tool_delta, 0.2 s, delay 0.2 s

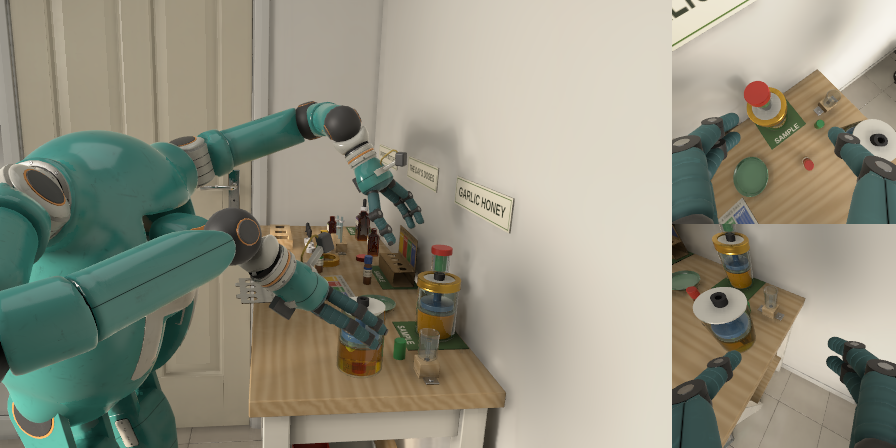R 35 322 710, 67 65 37, 57 -14 -81, 95, tips 0 -57 146, 12 56 147, -12 56 147. L 141 238 985, 54 82 -20, -51 12 -85, 98, tips 0 58 146, 12 -57 147, -12 -57 147. Base. Camera 466, 1 23 97, 100 -4 0

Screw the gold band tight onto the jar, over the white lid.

R478434538520556505503t500498500i500502500m500501500 L464387480515499436501t500501500i500499500m500499500 B500500500
